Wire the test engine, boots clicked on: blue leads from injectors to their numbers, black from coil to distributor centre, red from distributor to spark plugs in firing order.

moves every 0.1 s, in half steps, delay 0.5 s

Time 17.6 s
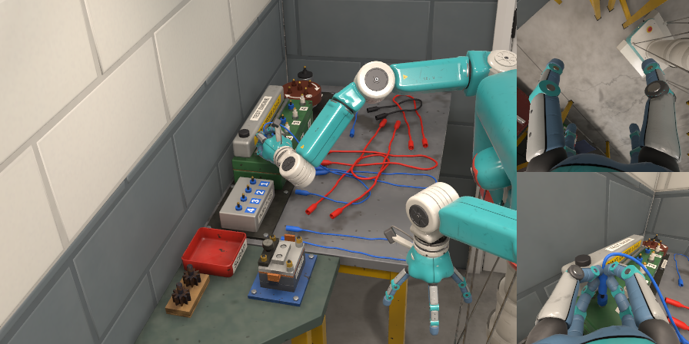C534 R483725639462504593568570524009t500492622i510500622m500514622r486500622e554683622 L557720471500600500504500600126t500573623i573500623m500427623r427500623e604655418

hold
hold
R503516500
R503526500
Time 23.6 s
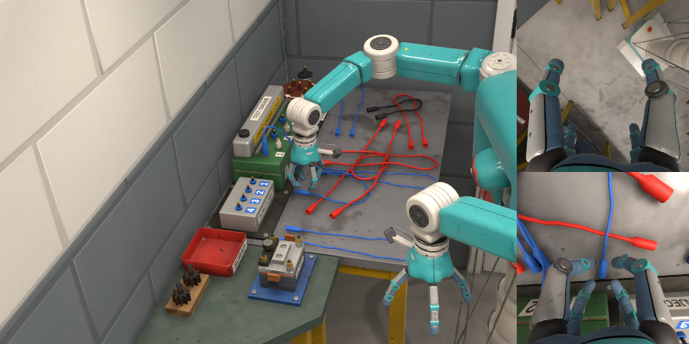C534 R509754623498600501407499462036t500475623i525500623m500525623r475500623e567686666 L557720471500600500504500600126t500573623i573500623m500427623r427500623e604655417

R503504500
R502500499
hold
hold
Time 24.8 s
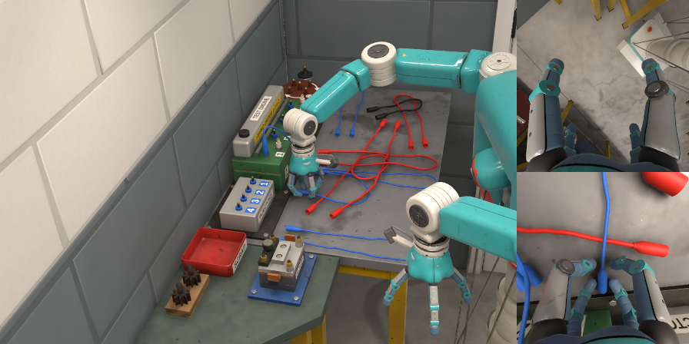C534 R509762623503600499405502468029t500479623i521500623m500521623r478500623e565690664 L557720471500600500504500600126t500573623i573500623m500427623r427500623e604655418

Rt500505500i494500499m500500499r500500499
Rt500505500i494500499
Rt500503498i493500496m500493497r509500496
Rt500509494i485500491m500484492r518500492
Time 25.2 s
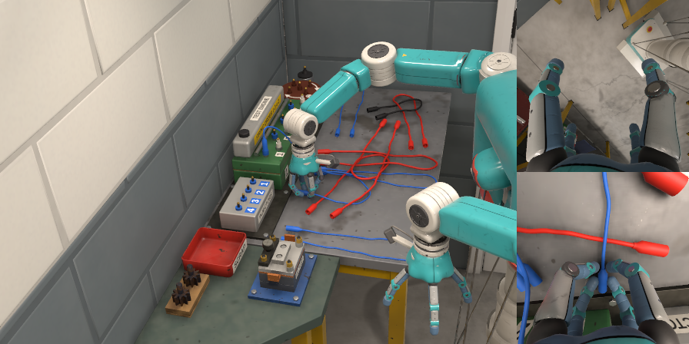C534 R509762623503600499405502468019t500485623i515500624m500517624r483500624e565690664 L557720471500600500504500600126t500573623i573500623m500427623r427500623e604655418

Rt500506497i490500495m500489496r512500496
Rt500505498
Rt500504498i491500495m500490496r512500495
Rt500505497i489500494m500488495r513500494
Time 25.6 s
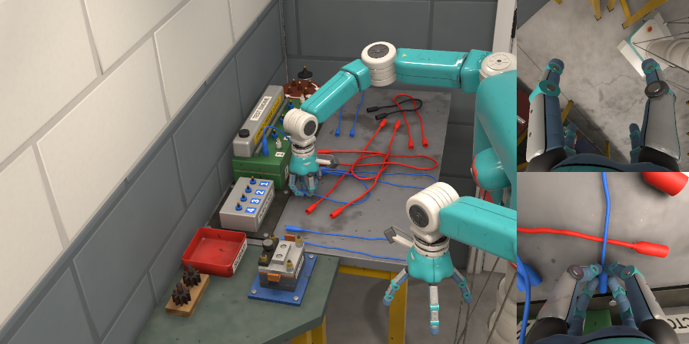C534 R509762623503600499405502468015t500489624i511500624m500517623r482500624e565690664 L557720471500600500504500600126t500573623i573500623m500427623r427500623e604655418

Rt500506497i488500493m500487494r514500493
Rt500506496i487500492m500486493r516500492
R501500502t500507496i485500491m500484492r517500491
R502500503t500508495i484500490m500483491r518500490
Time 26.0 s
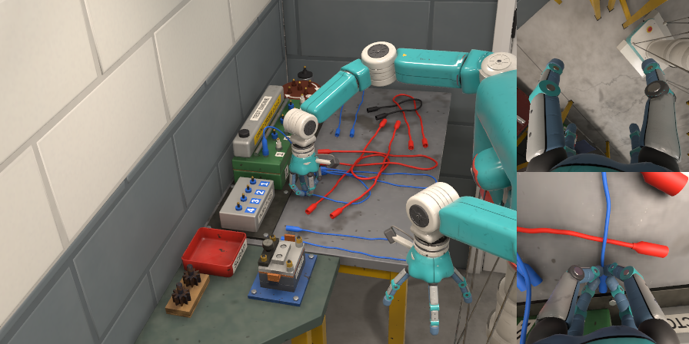C534 R509762623503600499405502468009t500492622i508500623m500515623r485500623e565690664 L557720471500600500504500600126t500573623i573500623m500427623r427500623e604655418

Rt500509495i483500489m500482490r519500489
Rt500510494i482500488m500481489r521500488
Ri481500487m500480488
Rt500511493i479500486m500478487r523500487
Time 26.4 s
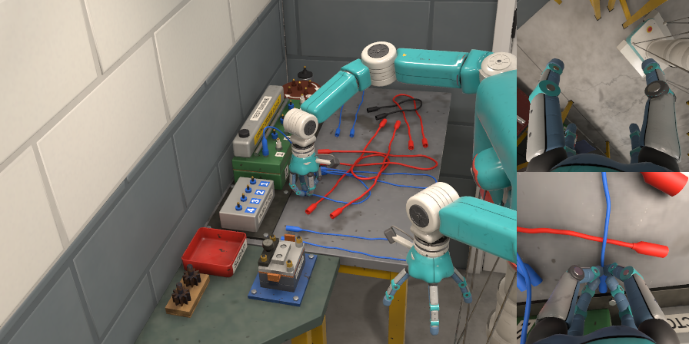C534 R509762623503600499405502468008t500493622i508500623m500514623r486500623e565690664 L557720471500600500504500600126t500573623i573500623m500427623r427500623e604655418

R501492502t500512492i478500485m500477486r524500485
R501480502501500502500t500513491i477500484m500476485r525500484
R499460498502490506500t500514491i476500483m500475484r526500483
R496442498504474512500t500511493i480500485m500478486r524500485
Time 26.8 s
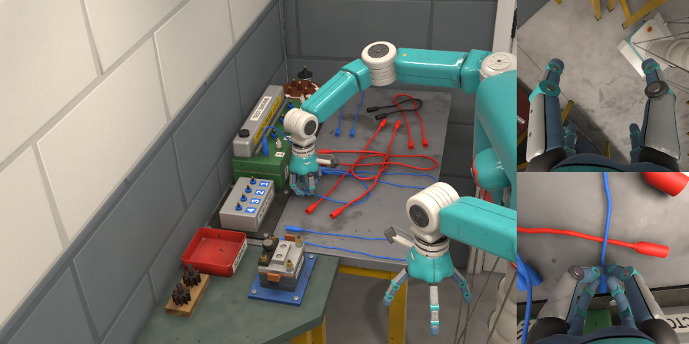C534 R509762623502600499405502468008t500493622i508500623m500514623r486500623e565690664 L557720471500600500504500600126t500573623i573500623m500427623r427500623e604655418

R493434498506458518500t500508495i483500487m500478486
R490432500511448522500i482500487m500477486r525500485
R489436498515442524500t500509494i480500486m500477485r525500484
R489442498518440524500i479500485m500476484r526500483e510464510
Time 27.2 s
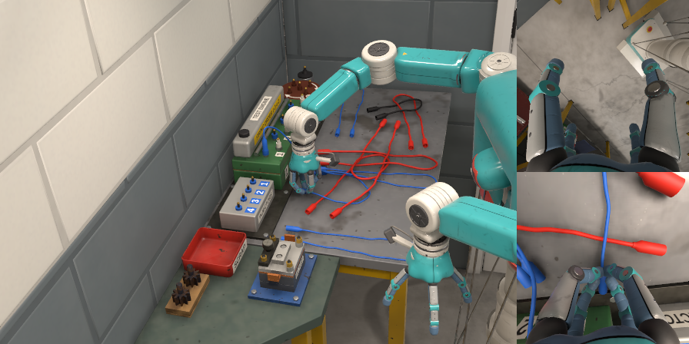C534 R509759623502600499406501467004t500496619i505500621m500514623r485500624e565689664 L557720471500600500504500600126t500573623i573500623m500427623r427500623e604655418

R488446497521438524500i479500484m500475484e513460510
R486448498525438523500t500510493m500475483r527500482e510466507
R487452500529440521500i478500483m500474483
R486454498533442520500i477500483m500474482r528500481
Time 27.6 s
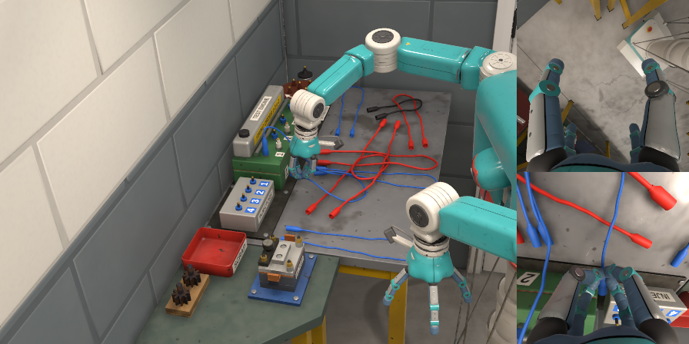C534 R506746623487599504422492438004t500496619i506500622m500514623r486500624e567682667 L557720471500600500504500600126t500573623i573500623m500427623r427500623e604655418

R486456498537442519500t500511493m500473482
R486456498539442518500t500511492i476500481m500473481r529500480
R483458498542444519500m500472481
R482460499546446518500t500512492i475500481m500472480r530500479
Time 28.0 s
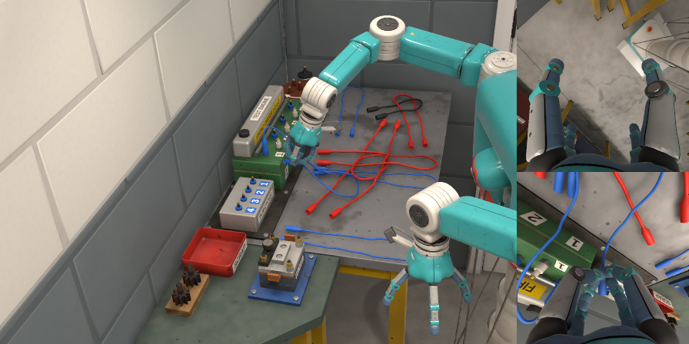C534 R503734623466594510460496409004t500497619i506500622m500514623r486500623e570674669 L557720471500600500504500600126t500573623i573500623m500427623r427500623e604655418

R480462497548450516500i475500480m500471479
R479462496551452517500t500512491i474500479r530500478e500472487
R478464497555454516500t500513491m500470478r531500477
R475466497558456514500t500513490i473500478
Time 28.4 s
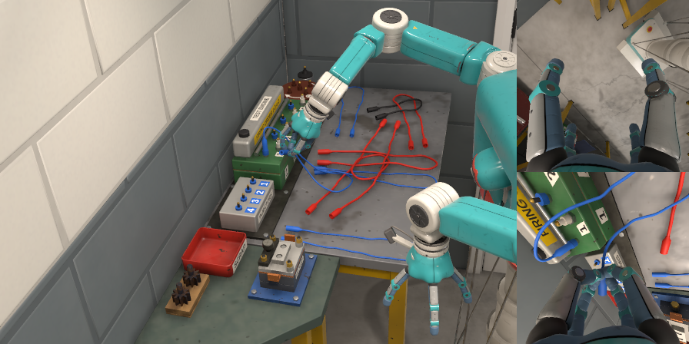C534 R499725623447583517501520402004t500497619i506500622m500514623r486500623e571669670 L557720471500600500504500600126t500573623i573500623m500427623r427500623e604655418

R470470497560460512500
R463476498560464512500
R460488497561466511500
R459502496564470512500
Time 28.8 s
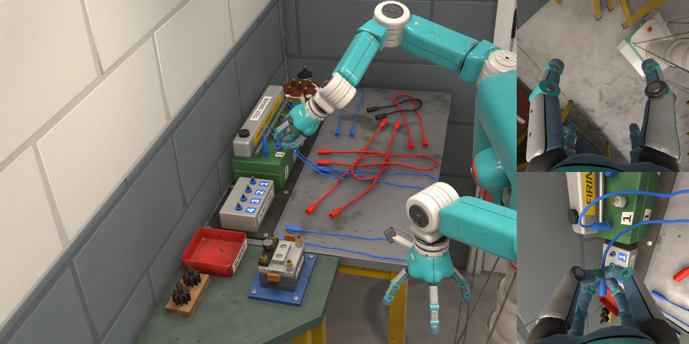C534 R494717622430568522530556423004t500497619i506500622m500514623r486500623e572664668 L557720471500600500504500600126t500573623i573500623m500427623r427500623e604655418

R462518496564474512500
R468534497564476512500
R474546499564480509500e471526455
R480552500564484509500
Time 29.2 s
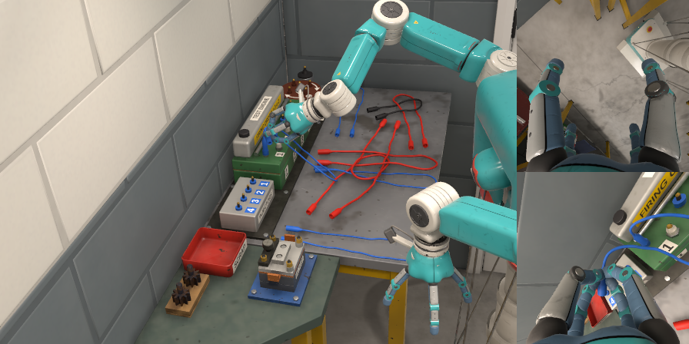C534 R486711622417550527541585467004t500497619i506500622m500514623r486500623e570660664 L557720471500600500504500600126t500573623i573500623m500427623r427500623e604655418

R485554496560488510500
R492558499552492508500
R496552501539494505500
R498538501525498503500
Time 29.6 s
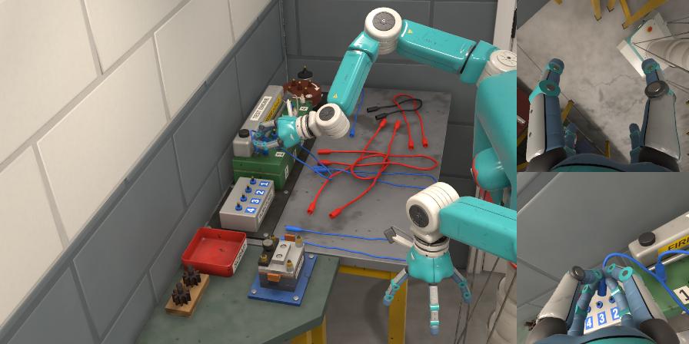C534 R478717621409529529535592519004t500497619i506500622m500514623r487500623e565663657 L557720471500600500504500600126t500573623i573500623m500427623r427500623e604655418

R500520500514500502500
R503506500
hold
hold
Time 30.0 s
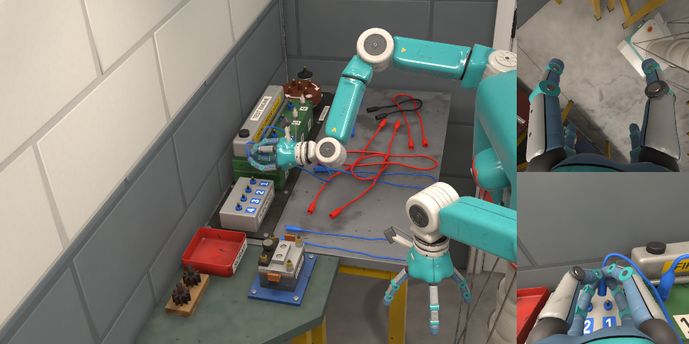C534 R474729621405511530527577558004t500497619i506500622m500514623r486500623e559672647 L557720471500600500504500600126t500573623i573500623m500427623r427500623e604655417

hold
hold
hold
R502496499
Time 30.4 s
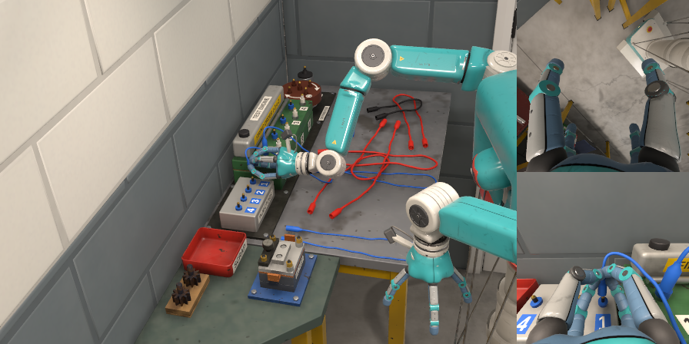C534 R474733621405507530526571565003t500497619i506500622m500514623r486500623e557677643 L557720471500600500504500600126t500573623i573500623m500427623r427500623e604655417

hold
hold
hold
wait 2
R500504500507500500500
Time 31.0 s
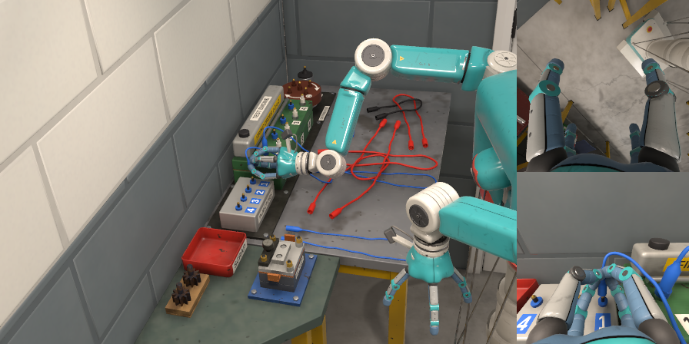C534 R474733621405507530526571565003t500497619i506500622m500514623r486500623e557677643 L557720471500600500504500600126t500573623i573500623m500427623r427500623e604655418

R499512498512500499500e498514494
R500516497509500498500e498524501
R502516499e500524507
R503514500
R504520502
R503526500
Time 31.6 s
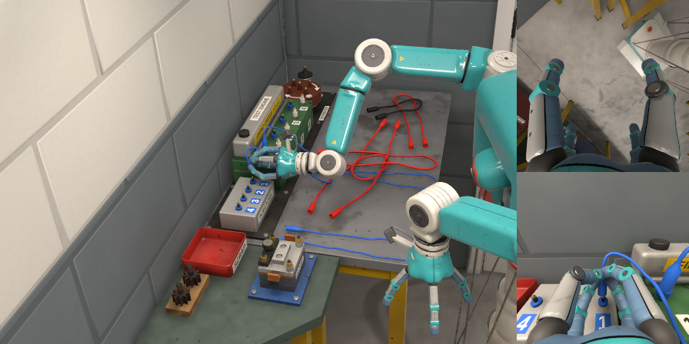C534 R474733621405506531526570566003t500497619i506500622m500514623r486500623e557677643 L557720471500600500504500600126t500573623i573500623m500427623r427500623e604655418

R504534502
hold
R506532501
hold
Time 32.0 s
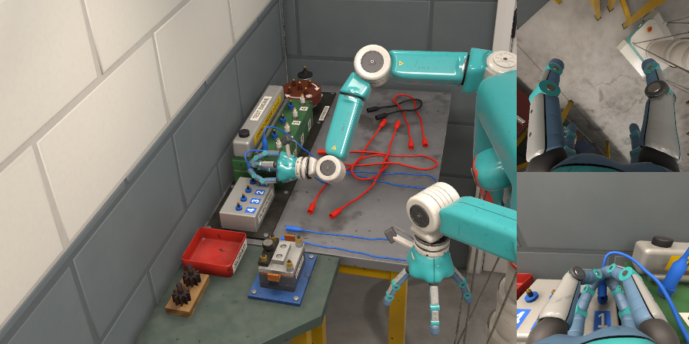C534 R474736621405505531526567569003t500497619i506500622m500514623r487500623e557682643 L557720471500600500504500600126t500573623i573500623m500427623r427500623e604655418

hold
R506516501
R506502501
R500478503
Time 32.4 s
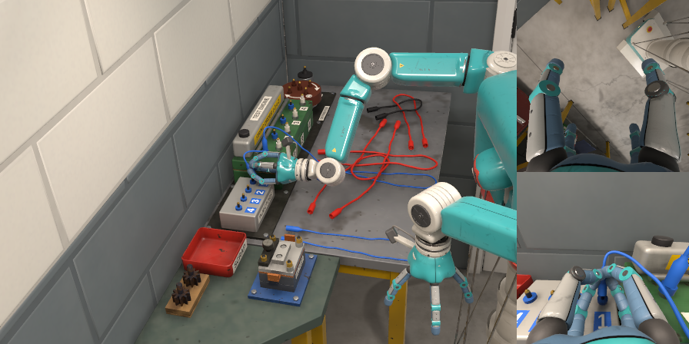C534 R473736621405503531525568569003t500497619i506500622m500514623r487500623e557683642 L558720471500600501504499600126t500573623i573500623m500427623r427500623e604655417

R498462504
R501472502
hold
hold
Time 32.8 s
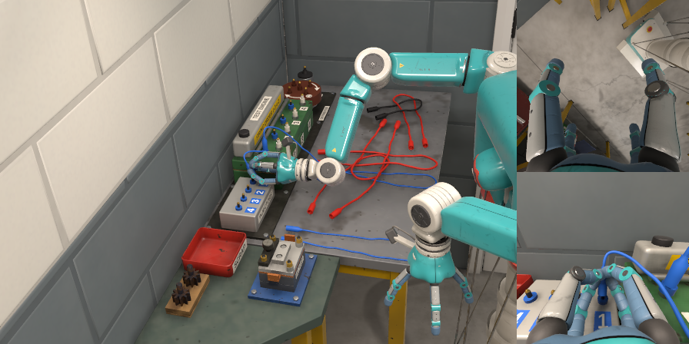C534 R474737620405505531526568569003t500497619i506500622m500514623r487500623e557683643 L558720471500600501504499600126t500573623i573500623m500427623r427500623e604655418

hold
hold
hold
hold
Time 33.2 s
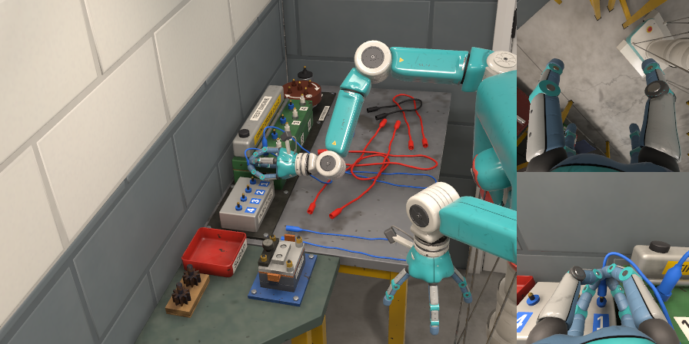C534 R474733621405506531527567569004t500497619i506500622m500514623r487500623e557679644 L557720471500600500504500600126t500573623i573500623m500427623r427500623e604655418

R503504500
R504512499501500502500
R503518500
R503518500
R503516500
R501514502
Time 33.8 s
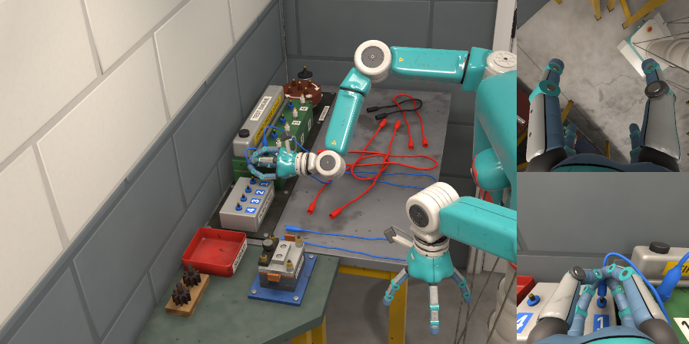C534 R474733621405506531527567569004t500497619i506500622m500514623r487500623e557679644 L557720471500600500504500600126t500573623i573500623m500427623r427500623e604655418

R500516503
R500518503
hold
hold
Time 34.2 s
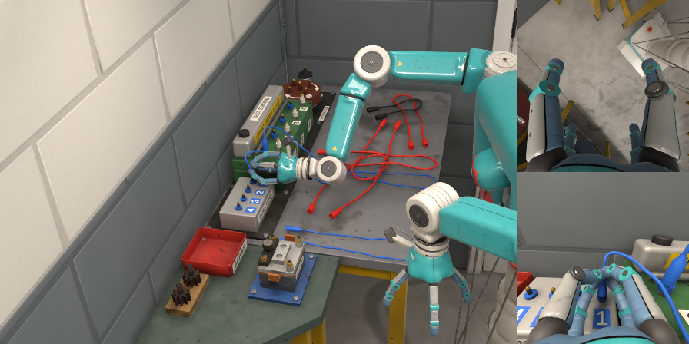C534 R474737621405505531526567569004t500497619i506500622m500514623r487500623e557682643 L557720471500600500504500600126t500573623i573500623m500427623r427500623e604655417

R495506504
hold
R495506504
R495516504t500510493i477500482m500472481r527500481
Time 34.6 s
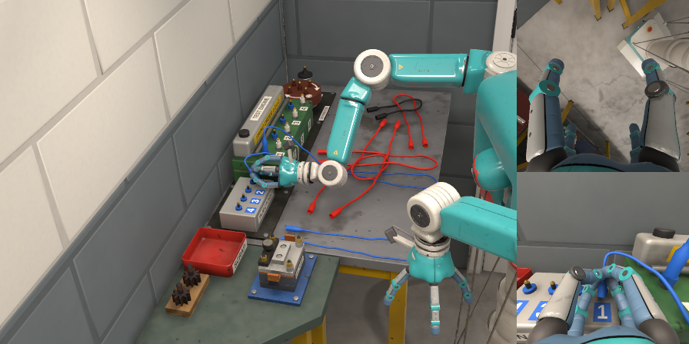C534 R475740620405505531526567569004t500497619i506500622m500514623r487500623e557684643 L557720471500600501504499600126t500573623i573500623m500427623r427500623e604655418

R495526504t500504497i485500490m500481489r519500489
R495536504t500497500i495500497m500490495r510500495
R495542506500500497500t500495502i500500499m500495498r505500498
R493538510503500500500t500503498i488500493m500484492r516500492
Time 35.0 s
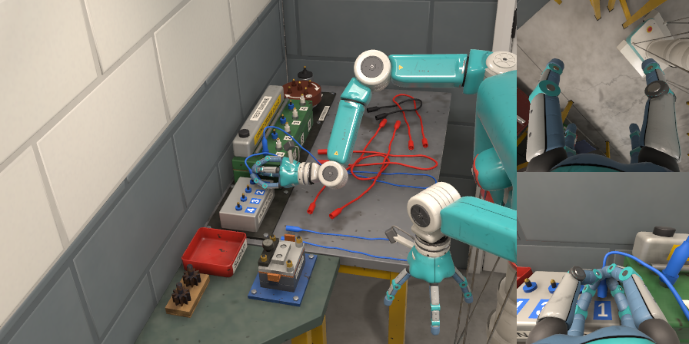C534 R475740620405505531526567569004t500497619i506500622m500514623r487500623e557685643 L557720471500600500504500600126t500573623i573500623m500427623r427500623e604655417

R493536510504500502500t500512492i477500483m500473483r526500482
R493518510t500516489i473500478m500469478r530500477
R491500512504500495500
R491492512502502496500t500513491
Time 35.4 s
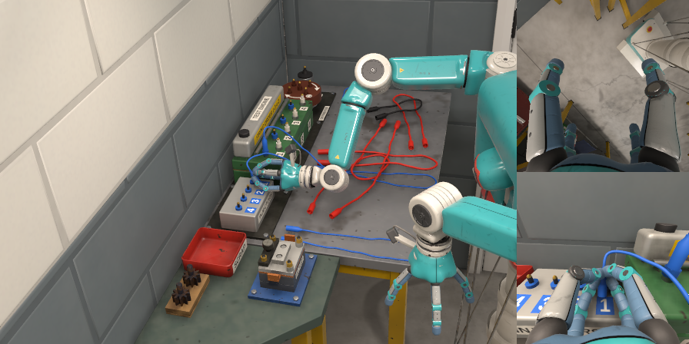C534 R475741619405503531525568569006t500495619i507500622m500515623r487500623e556687642 L558720470500600501504499600126t500573623i573500623m500427623r427500623e604655417

R491488512
Rt500510493i478500483m500472482r526500481
Rt500504497i486500491m500480489r518500489
Rt500498500i496500497m500490495r509500495
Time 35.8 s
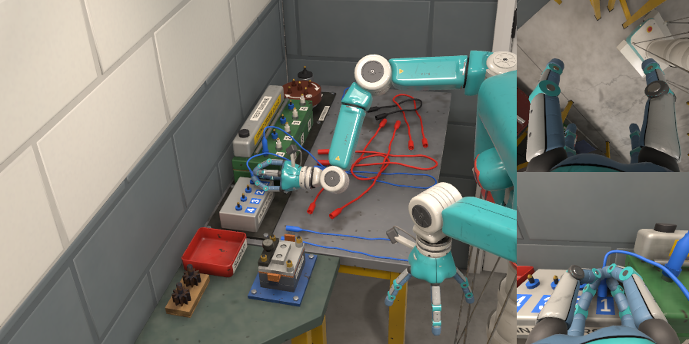C534 R476741619405502530524568570005t500496618i506500621m500515623r488500623e556688642 L558720471500600501504499600126t500573623i573500623m500427623r427500623e604655418

Rt500495502i501500500m500494497r504500497
R496498508t500495502
R496512508501500502500
R498528507502500503500i498500499m500494498
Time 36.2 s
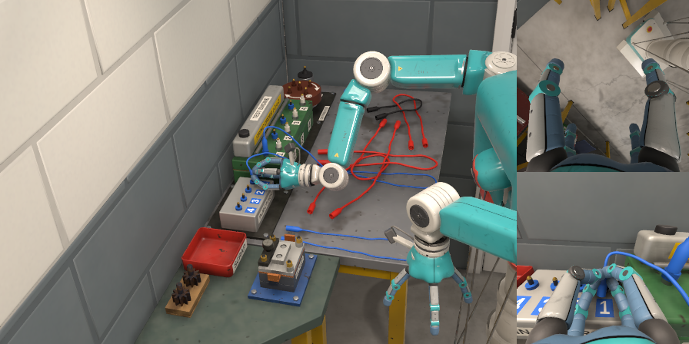C534 R475741620405504530525567570005t500496619i506500621m500515623r488500623e557686643 L557720471500600501504499600126t500573623i573500623m500427623r427500623e604655418

R500542507502500506500t500507496i487500493m500483492r516500492
R499550508502502506500t500515490i478500483m500473483r526500483
R497552510504502505500t500517488i475500479m500469478r530500478
R497548510506500505500t500509494i484500488m500475485r522500485
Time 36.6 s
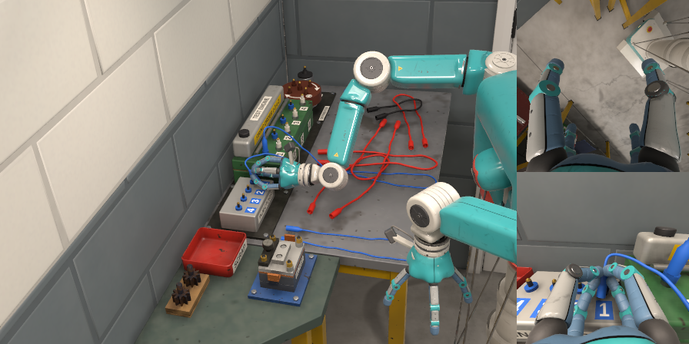C534 R475740620405503530525567570010t500492620i508500622m500515623r487500623e557686643 L557720471500600500504499600126t500573623i573500623m500427623r427500623e604655418

R497528510504500499500t500502499i493500496m500484492r513500492e498514491
R496506511502500496500t500495502i503500502m500493498r503500498e499490498
R497498510
R497494510
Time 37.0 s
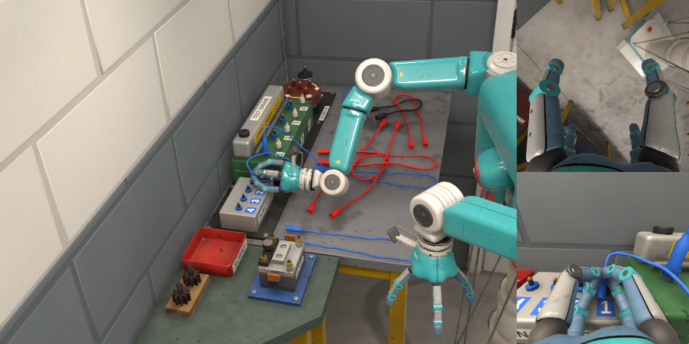C534 R475741619405496531520568570008t500494619i505500620m500515623r488500623e556690641 L558720470500600501504499600126t500573623i573500623m500427623r427500623e604655417

R497494510t500502498i496500497m500488494r510500494
Rt500511493i484500488m500477486r521500486
Rt500517488i475500479m500468477r531500477
Rt500513492i481500485m500471481r528500481
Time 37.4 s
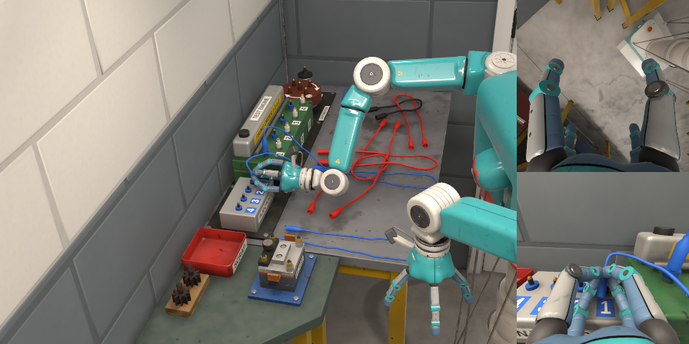C534 R475741619405497530520567571011t500491620i507500622m500516623r488500623e556688641 L557720471500600501504499600126t500573623i573500623m500427623r427500623e604655418

Rt500506497i491500495m500480489r519500489
R498494507t500499501i502500502m500489495r510500495
R498490507t500496502i506500504m500494498r505500498
R498488507m500494497
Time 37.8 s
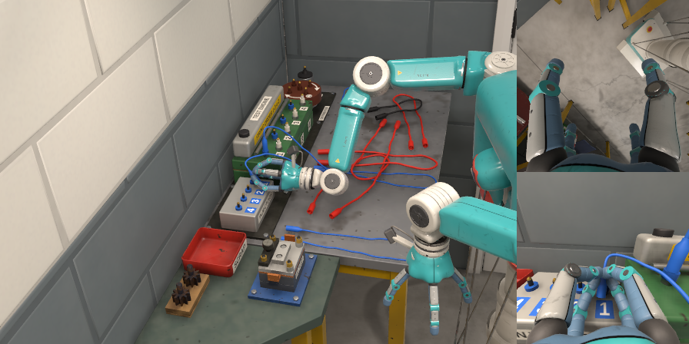C534 R475741620405496530520567572009t500493618i504500619m500515623r487500623e556688641 L557720471500600500504500600126t500573623i573500623m500427623r427500623e604655418

Rt500498500i503500501
Rt500505497i493500496m500486493r513500493
Rt500514492i481500486m500475484r524500484
Rt500518489i475500480m500468477r531500477
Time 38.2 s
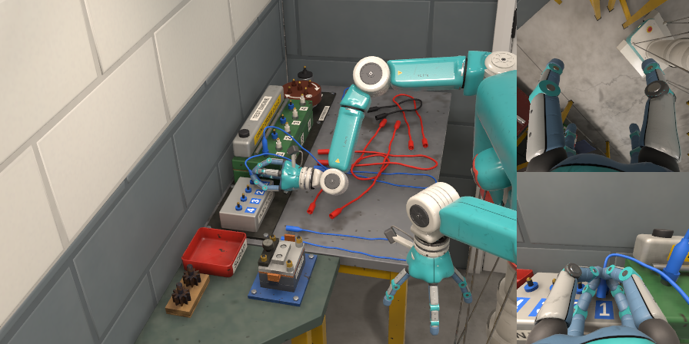C534 R475740620405496530520567572010t500491620i504500620m500515624r487500623e556688641 L557720471500600500504500600126t500573623i573500623m500427623r427500623e604655418

R500510503497500490500t500512493i484500487m500472482r526500482
R495526504493500478500t500505497i494500496m500481490r517500490
R495542504493500478500t500498501i505500503m500490496r506500497
R495556504495500484500t500496501i507500504m500492497r503500498
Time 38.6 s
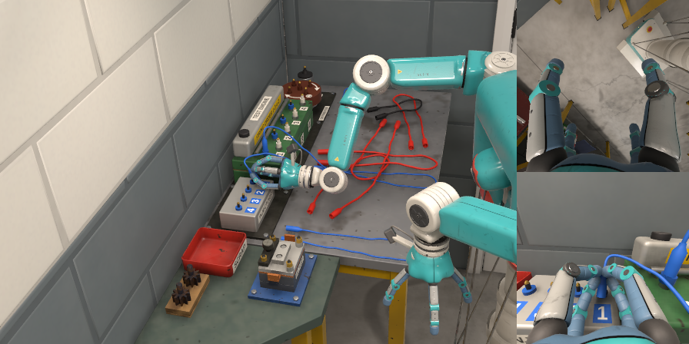C534 R475739620405496530520567572011t500491619i505500621m500516623r487500623e556687641 L557720471500600500504500600126t500573623i573500623m500427623r427500623e604655417

R491556502495500484500t500497501
R491542502497498482500
R493520500t500505497i491500495m500479490r500500499
R497492500500498497500t500513492i480500486m500468482r509500493
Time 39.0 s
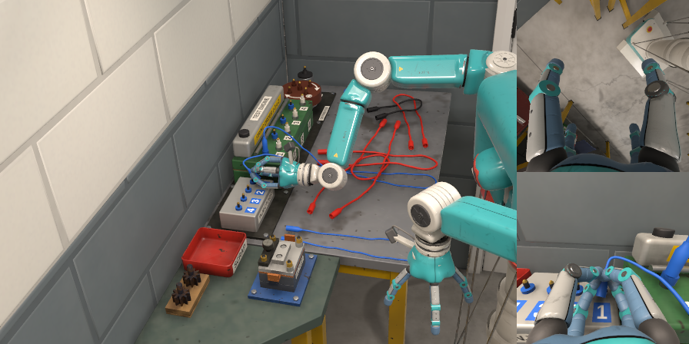C534 R475740621405504531526567570011t500492619i502500618m500517624r489500622e556686642 L558720471500600501504499600126t500573623i573500623m500427623r427500623e604655418

R497480500501498502500t500518488i474500478m500461473r516500487
R498474497t500512492i479500484m500466479r511500492
R502482496t500505497i488500492m500475487r502500499
Rt500498501i498500499m500485494r493500504
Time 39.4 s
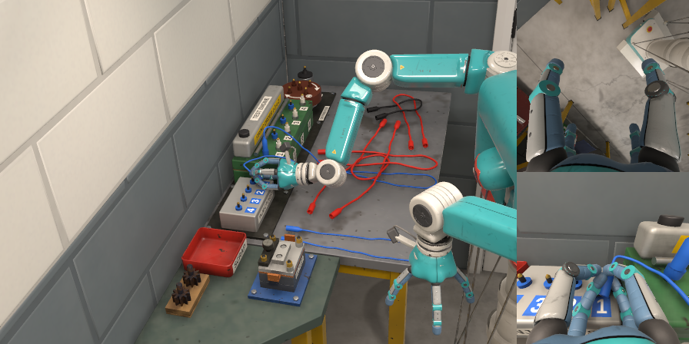C534 R474743621406514531532567567020t500488620i509500622m500522626r499500617e557685643 L558720471500600501504499600126t500573623i573500623m500427623r427500623e604655418

Rt500496501i501500500m500488495r491500505
Rt500497501
Rt500501500i498500499m500484494r496500503
R503494500t500510495i485500491m500473486r512500493
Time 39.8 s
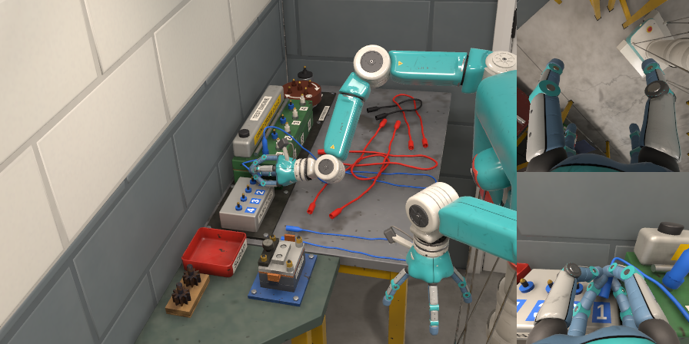C534 R473740621406514530532566568016t500492619i508500621m500521625r500500616e557682644 L557720471500600500504500600126t500573623i573500623m500427623r427500623e604655418

R501492502t500518489i476500481m500464476r524500482
R500490500t500517489i477500481m500463475r526500480
R502492499t500510494i486500490m500470482r520500486
Rt500503499i496500499m500479490r510500494
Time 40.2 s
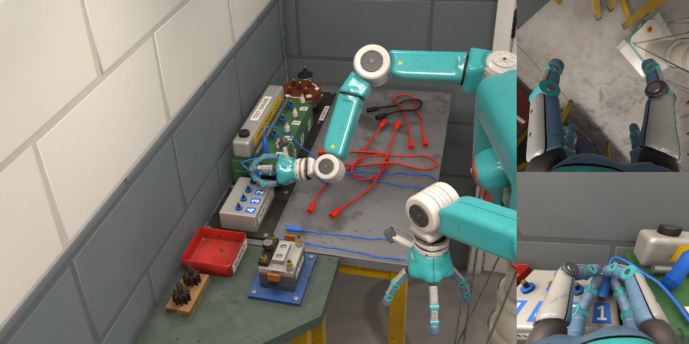C534 R473740621406514530531566568020t500488620i508500621m500521625r491500621e557682644 L557720471500600500504500600126t500573623i573500623m500427623r427500623e604655417

Rt500496502i506500505m500489496r501500500
Ri506500504r501500500
R502506499501500504500r501500499
R504526499504500512500t500502499i499500499m500485494r506500497
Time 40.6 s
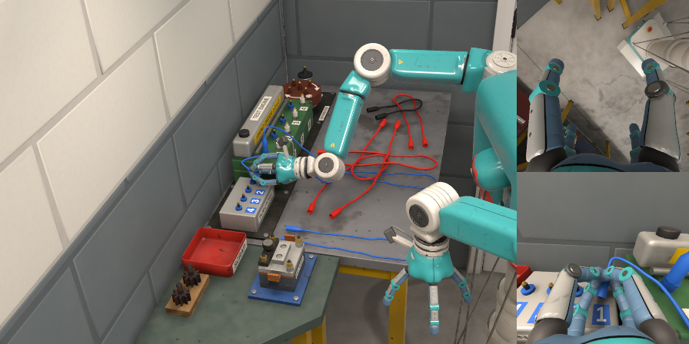C534 R473739621406514530531566568013t500493619i501500617m500519625r492500621e557681645 L557720471500600500504500600126t500573623i573500623m500427623r427500623e604655417

R507544500505500514500t500511494i486500490m500474486r518500489
R507558500502500506500t500518488i476500480m500464476r526500481
R503554498501500502500t500515490i476500481m500465477r521500484
R503552498503498500500t500507496i484500489m500472485r508500493
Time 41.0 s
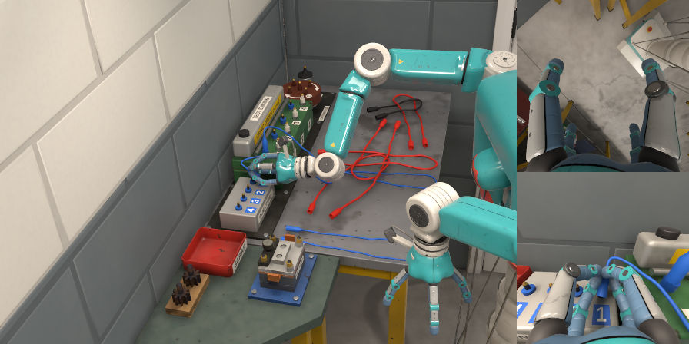C534 R473739621406513530531566568017t500489621i506500621m500520625r490500622e557681645 L557720471500600500504500600126t500573623i573500623m500427623r427500623e604655417

R503538498504498499500t500501500i494500497m500482492r497500500
R502508499t500496502i499500500m500488495r492500503e499494496
R502488499505498496500t500497501i500500499r492500503e499478498
R503482498i500500499m500487495
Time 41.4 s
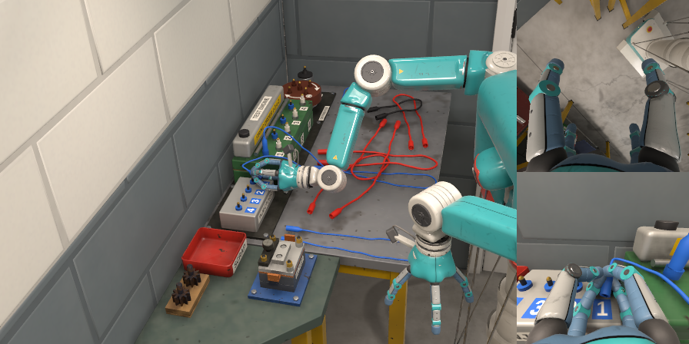C534 R474743621405503531525568569015t500492619i507500621m500521625r499500618e557688642 L558720471500600501504500600126t500573623i573500623m500427623r427500623e604655418

R502482499t500502498i496500497m500483493r499500500
Rt500511494i485500490m500472485r513500491
Rt500518488i476500481m500464475r525500480
Rt500515491i479500484m500466477r524500482
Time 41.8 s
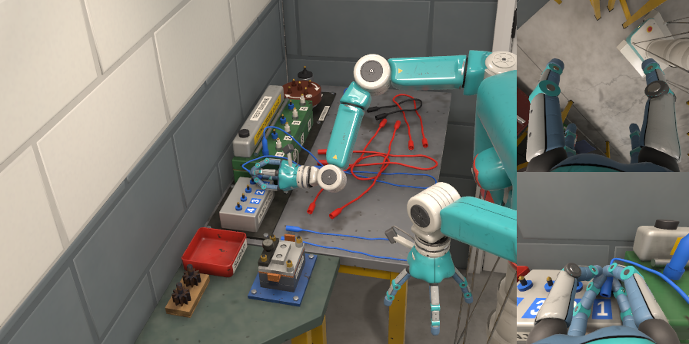C534 R474742621405505531526568569019t500489621i508500622m500522626r497500619e557688642 L557720471500600500504500600126t500573623i573500623m500427623r427500623e604655418

R503496500t500506497i488500493m500474486r516500490
Rt500499500i498500499m500484493r507500496
R503492500t500495502i503500502m500490496r501500499
R502488499i503500502r502500499
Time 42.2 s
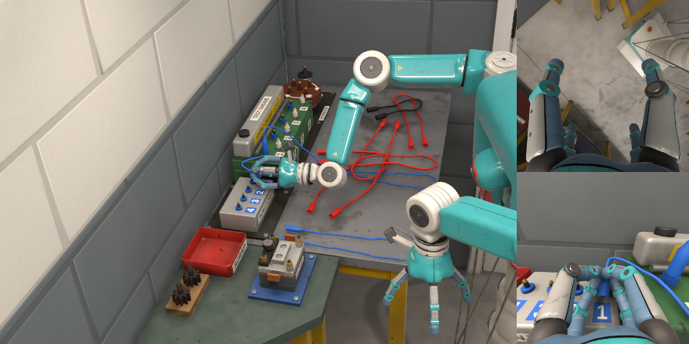C534 R474740621405504530525567570013t500492619i505500619m500519625r490500621e557685643 L557720471500600500504500600126t500573623i573500623m500427623r427500623e604655418

Rt500498501
Rt500504498i494500497m500483492r509500495
Rt500513493i483500488m500472484r520500487
Rt500519488i476500480m500464475r528500479
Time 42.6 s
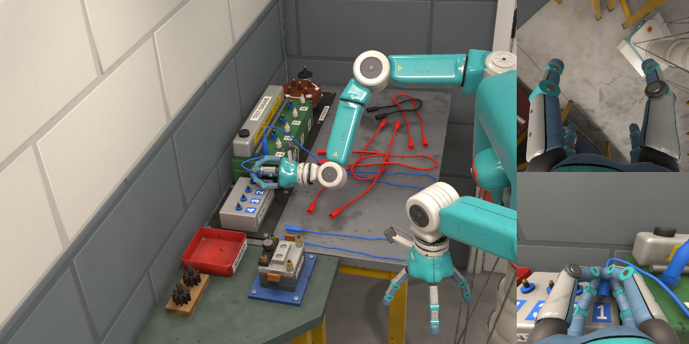C534 R474740621405504530525567570014t500492619i504500619m500520625r490500621e557685643 L557720471500600500504500600126t500573623i573500623m500427623r427500623e604655417

Rt500512493i482500487m500469481r523500485
Rt500504498i491500495m500478489r514500492
Rt500497501i501500501m500488495r505500498
Rt500496501i503500502m500490496r502500499
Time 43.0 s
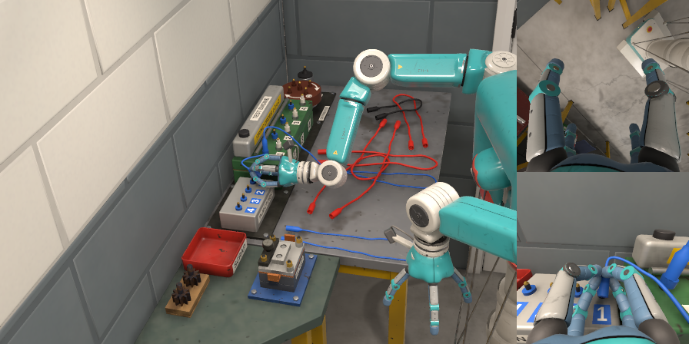C534 R474739621405504530525567570015t500490620i505500620m500519625r489500622e557684643 L557720471500600500504500600126t500573623i573500623m500427623r427500623e604655417

Rt500497501
hold
Rt500509496i489500493m500477489r516500492
Rt500517490i478500483m500467479r526500482
